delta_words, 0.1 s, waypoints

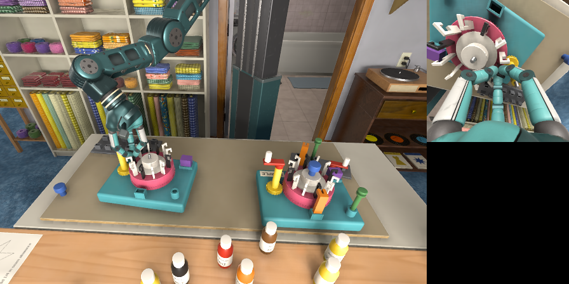R -236 426 528, 0 100 -1, -98 0 20, 1, tips 0 -8 152, 8 5 152, -7 4 152. Base. Camera 559, 0 59 80, 100 0 0

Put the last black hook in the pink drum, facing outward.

R right 0 close 1t500507496i488494493m511495493 B500500500
